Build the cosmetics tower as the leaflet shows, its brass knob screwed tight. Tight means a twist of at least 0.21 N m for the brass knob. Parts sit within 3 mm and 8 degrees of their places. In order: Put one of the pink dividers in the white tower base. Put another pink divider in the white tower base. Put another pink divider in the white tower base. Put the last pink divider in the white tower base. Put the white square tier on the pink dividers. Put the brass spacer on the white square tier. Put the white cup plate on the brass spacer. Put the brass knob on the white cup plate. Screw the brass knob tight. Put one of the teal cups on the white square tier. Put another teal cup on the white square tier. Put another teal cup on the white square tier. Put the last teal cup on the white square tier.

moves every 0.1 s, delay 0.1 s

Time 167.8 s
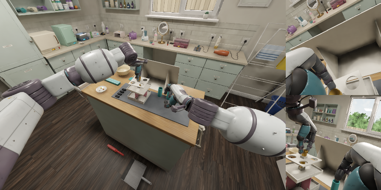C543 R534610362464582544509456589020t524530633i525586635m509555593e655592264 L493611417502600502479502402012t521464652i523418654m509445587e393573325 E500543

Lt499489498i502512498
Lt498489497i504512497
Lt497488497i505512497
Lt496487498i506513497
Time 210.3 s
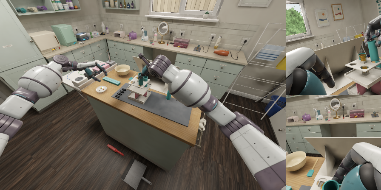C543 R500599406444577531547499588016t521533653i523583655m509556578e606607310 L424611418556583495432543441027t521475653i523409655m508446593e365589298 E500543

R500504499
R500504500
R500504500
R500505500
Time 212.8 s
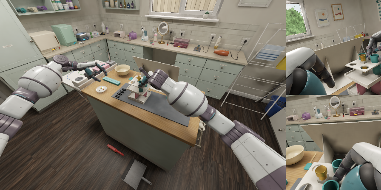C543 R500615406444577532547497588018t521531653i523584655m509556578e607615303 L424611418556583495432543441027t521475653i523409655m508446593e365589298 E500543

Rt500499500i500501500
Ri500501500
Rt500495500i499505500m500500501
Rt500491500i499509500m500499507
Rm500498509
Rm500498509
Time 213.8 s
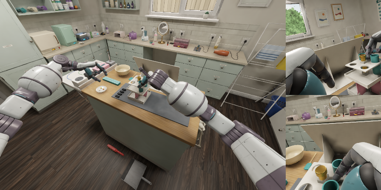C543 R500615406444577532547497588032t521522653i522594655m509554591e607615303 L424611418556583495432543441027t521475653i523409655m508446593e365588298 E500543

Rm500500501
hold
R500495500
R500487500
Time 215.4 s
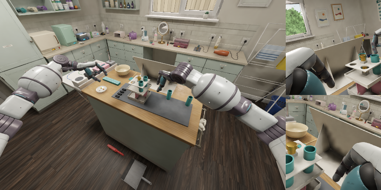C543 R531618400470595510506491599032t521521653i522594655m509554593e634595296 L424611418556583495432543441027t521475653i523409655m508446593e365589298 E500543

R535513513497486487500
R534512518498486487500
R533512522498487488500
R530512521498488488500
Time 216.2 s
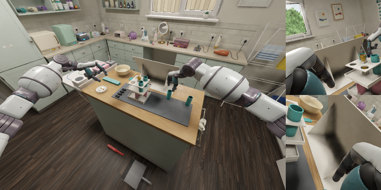C543 R557628411499600500471500596032t521521653i522594655m509554593e637585297 L424611418556583495432543441027t521475653i523409655m508446593e365588298 E500543

R501501500
hold
hold
R499506501
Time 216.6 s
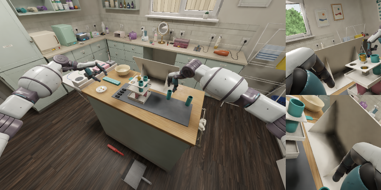C543 R557630411500600500470500596032t521521653i522594655m509554593e637586297 L424611418556583495432543441027t521475653i523409655m508446593e365589298 E500543

R498513503
R498519502
R499519501
R500517500e500504499
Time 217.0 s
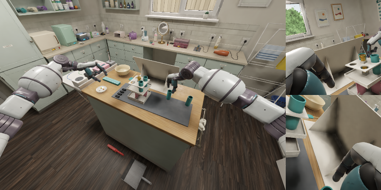C543 R557634412500600500470500596032t521521653i522594655m509554593e636588297 L424611418556583495432543441027t521475653i523409655m508446593e365589298 E500543

R500514500
R500509500
hold
hold
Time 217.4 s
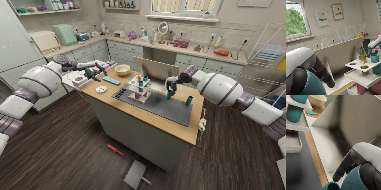C543 R557640412500600500470500596032t521521653i522594655m509554593e636589297 L424611417556583495432543441027t521475653i523409655m508446593e365588298 E500543

hold
Rt500502501i500497500
Rt500505500i500494500
Rt500508500i501491500
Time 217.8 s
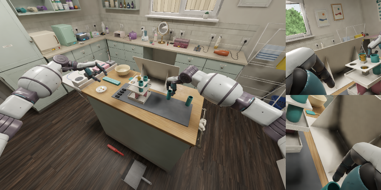C543 R557640412500600500470500596032t521522653i522593655m509554593e636589297 L424611418556583495432543441027t521475653i523409655m508446593e365588298 E500543

Rt500510500i501490500
Rt500511500i501494500
Rt500503500i501494500
Rt500500499i500496499
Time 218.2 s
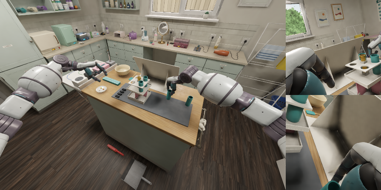C543 R557640412500600500470500596017t521531654i523584655m509554593e636589297 L424611418556583495432543441027t521475653i523409655m508446593e365588298 E500543

Rt501504499i501491498m500500497
Rt501510498i501489497m500499496
Rt501512497m500500496
R500499500t502513497i502489497m500500496
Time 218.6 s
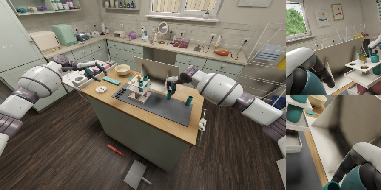C543 R557640412500600500470500596017t521530653i523581655m509554590e636589297 L424611418556583495432543441027t521475653i523409655m508446593e365589298 E500543

R500492500m500500496
R500483500i502488497m500500496
R500469500m500500496
R500460500
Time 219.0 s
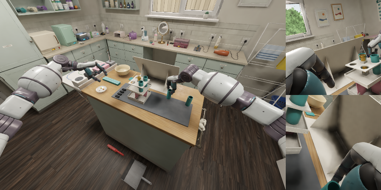C543 R557637412500600500471500596016t522531653i523581655m509554585e636588297 L424611417556583495432543441027t521475653i523409655m508446593e365588298 E500543

R500450500m500500496
R499446501e501477509
R493444503499499500500e497476514
R484446505499497500500m500501498e491478518
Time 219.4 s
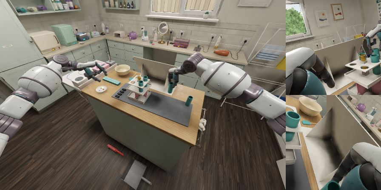C543 R557618412500600501471499596016t522531653i523581655m509554580e637581299 L424611418556583495432543441027t521475653i523409655m508446593e365589298 E500543

R473454508499494500500e483483524
R464459512500491500500e476485528
R456468515500489500500e469488531
R451474516500489500500e465490531
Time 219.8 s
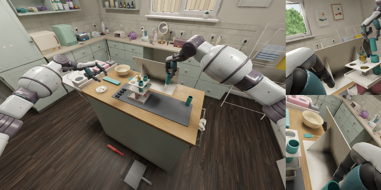C543 R547599415500600500464500593016t522531653i523581655m509555579e631574308 L424611418556583495432543441027t521475653i523409655m508446593e365589298 E500543

R449480516500489500500e462491531
R448483516500488500500e461491529
R447486516500488500500e459492528
R446487517501488501500e457491526
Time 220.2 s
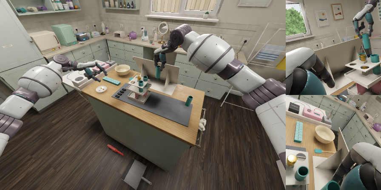C543 R527590421500600499449501586016t522531653i523581655m509555579e616570321 L424611418556583495432542441027t521475653i523409655m508446593e365589298 E500543

R446487517501488501500
R447488517501488500500
R448494516500488500500
R452505514500489500500
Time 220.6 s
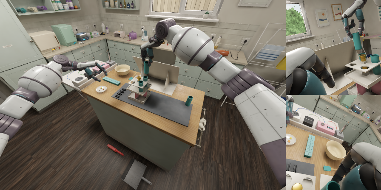C543 R506585428500600500435500576016t522531653i523581655m509555579e598566331 L424611418556583495432543441027t521475653i523409655m508446593e365588298 E500543

R468519510501493501500
R486531504
R499532501501499501500
R502522500e504510497
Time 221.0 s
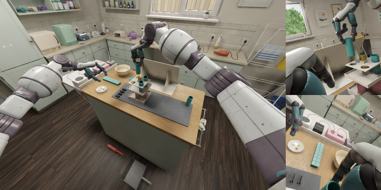C543 R492592432500600499427501569016t522531653i523581655m509555579e585568335 L424611418556583495432543441027t521475653i523409655m508446593e366589298 E500543

R502510500
R500504499
hold
hold
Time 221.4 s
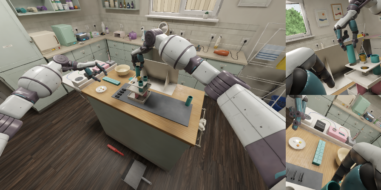C543 R492597433499600500427500568016t522531653i523581655m509555579e586570335 L424611418556583495432543441027t521475653i523409655m508446593e365588298 E500543

hold
R500500500
R499501499
R497502499501500501500
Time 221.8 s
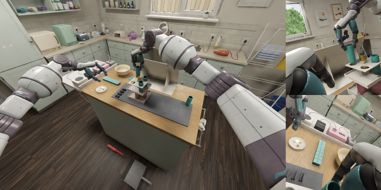C543 R492597432499600500427499568016t522531653i523581655m509555579e586570335 L424611418556583495432543441027t521475653i523409655m508446593e365588298 E500543

R497502499
R498503499501500501500
R499503499
R500505499
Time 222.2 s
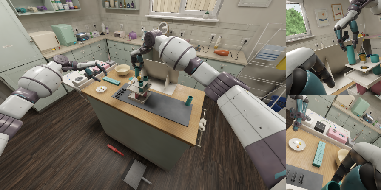C543 R491598432498600501427498568016t522531653i523581655m509555579e586571334 L424611418556583495432543441027t521475653i523409655m508446593e365589298 E500543

R500505500
R500505500
R500505500
R500503500
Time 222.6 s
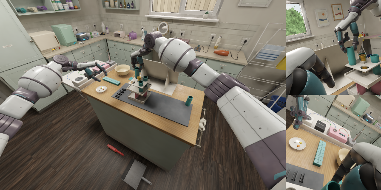C543 R491600432498600501427498568016t522531653i523581655m509555579e586573334 L424611418556583495432543441027t521475653i523409655m508446593e365588298 E500543

hold
R500500500
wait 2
R500507500
R500515500
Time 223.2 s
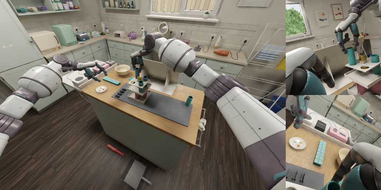C543 R491601432498600501427498568016t522531653i523581655m509555579e586573334 L424611418556583495432543441027t521475653i523409655m508446593e365589298 E500543

R500523500
R499524500
R499522500
R499517500
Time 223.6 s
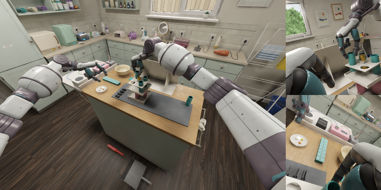C543 R491609432498600501427498568016t522531653i523581655m509555579e586577333 L424611418556583495432543441027t521475653i523409655m508446593e365589298 E500543

R500510500
R500507500
R500504500
hold
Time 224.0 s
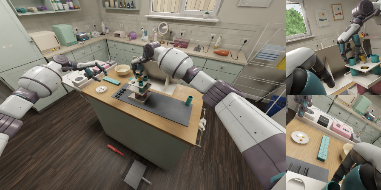C543 R490614432498600501427498568016t522531653i523581655m509555579e586580332 L424611418556583495432543441027t521475653i523409655m508446593e365588298 E500543

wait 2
Rt501506499i501494499
Rt500499500i500499500
Ri500501500
hold
Rt500499500i500501500
Ri500501500
Rt500495500i499505500m500500501
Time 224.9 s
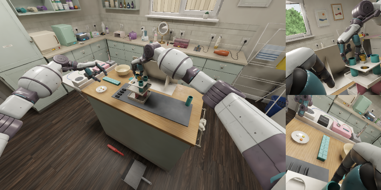C543 R490614432498600501427498568019t521529653i523583655m509555579e586580332 L424611418556583495432543441027t521475653i523409655m508446593e365589298 E500543

Rt500492500i498510500m500499507
Ri498510500
Rt500497500m500500507
Rm500500507
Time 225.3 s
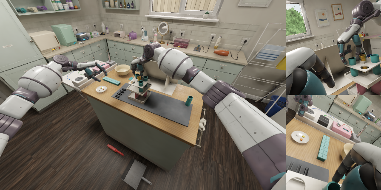C543 R490614432498600501427498568030t521522653i522592655m509554584e586580332 L424611418556583495432543441027t521475653i523409655m508446593e365589298 E500543

Rm500500507
hold
hold
R500499500
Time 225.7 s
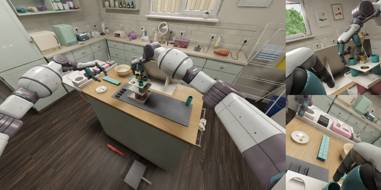C543 R490614432498600501427498568032t521522653i521594655m509554592e586580332 L424611418556583495432543441027t521475653i523409655m508446593e365589298 E500543

hold
R500494500
R500487500
R500477500
R500469500e501482505
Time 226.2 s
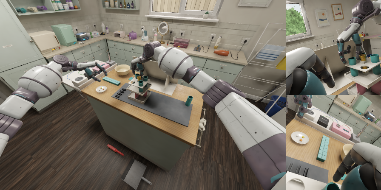C543 R490612432498600501427498568032t521522653i521594655m509554593e586579332 L424611418556583495432543441027t521475653i523409655m508446593e365589298 E500543

R508469497500503501500
R523474492499508503500
R539489486499513504500
R550503482498517506500
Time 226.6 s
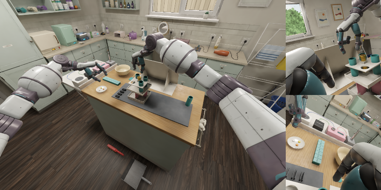C543 R494600431497600501430497571032t521522653i521595655m509554593e591574332 L424611418556582495432543441027t521475653i523409655m508446593e366588298 E500543

R554513480498519506500
R554516480498519507500e552516467
R552515480498518506500e549513466
R552515480498518506500e546512464
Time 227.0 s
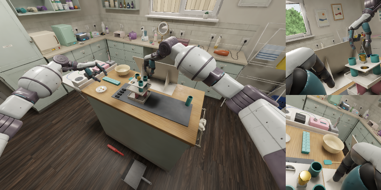C543 R514603423488599501451493587032t521522653i521595655m509554593e611580321 L424611418556583495432543441027t521475653i523409655m508446593e365589298 E500543

R552518480498518506500e543513463
R553517480498519506500e541511461
R553516480498519506500e539508460
R553516480498518506500
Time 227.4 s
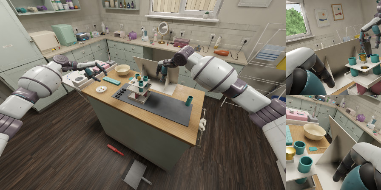C543 R535609415480598504475491596032t521522653i521595655m509554593e629585306 L424611418556583495432543441027t521475653i523409655m508446593e365589298 E500543

R553517480498518506500
R552517480498519506500
R552516480498519506500
R552516479498518506500e530495458
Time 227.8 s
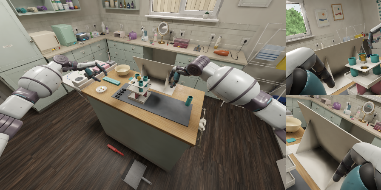C543 R556616407473596508502492600032t521522653i521595655m509554593e643588289 L424611418556583495432543441027t521475653i523409655m508446593e365589298 E500543

R553516479498518506500e529492458
R553516479498519506500e526491459
R551516480498518506500e523491461
R548515481499517505500e520488464
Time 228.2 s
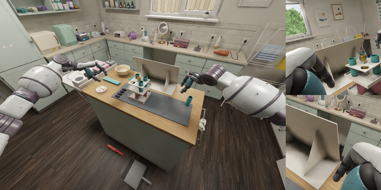C543 R577622399467593514528496596032t521522653i521595655m509554593e654586272 L424611418556583495432543441027t521475653i523409655m508446593e365589298 E500543

R538515485499514504500
R523516491499508502500
R510514496499504501500
R502508500
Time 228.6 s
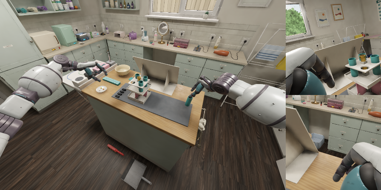C543 R592628393464591519546499589032t521522653i521595655m509554593e661582261 L424611418556583495432543441027t521475653i523409655m508446593e365589299 E500543

hold
hold
hold
R501506499
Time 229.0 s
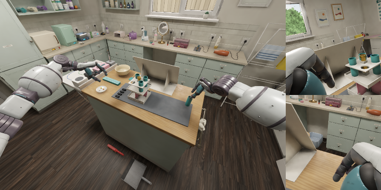C543 R593630393464591519547500588032t521522653i521595655m509554593e661583260 L424611418556583495432543441027t521475653i523409655m508446593e365589298 E500543

R502513498
R501519498
R500519499
R500517500
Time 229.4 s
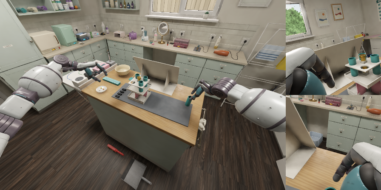C543 R593634392464591519547500588032t521522653i521595655m509554593e661584259 L424611418556583495432543441027t521475653i523409655m508446593e365589298 E500543

R500515500
R500509500
hold
hold
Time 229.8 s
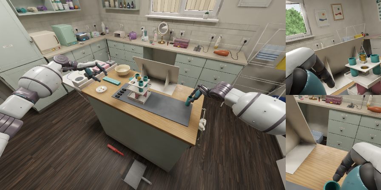C543 R593640392464591519547500588032t521522653i521595655m509554593e660586259 L424611418556583495432543441027t521475653i523409655m508446593e365589298 E500543

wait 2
Rt500503500i500495500
Rt500507500i501492500
Rt500510500i501489500
Rt500511500i501494500
